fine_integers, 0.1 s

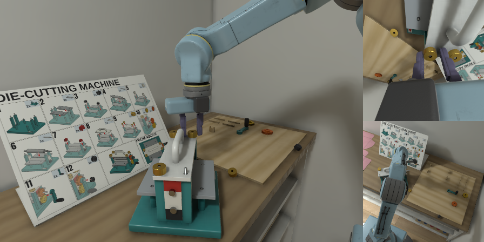R 528 70 144, 0 1 -100, 58 81 0, 30. Base. Camera 227 464 336, 64 -70 -32, -75 -66 -3
52825,7032,14438,-9640,-29855,-61,2998,0,0,0

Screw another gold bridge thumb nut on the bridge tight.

52810,7118,14447,-9874,-29791,-27,2998,3,19,0
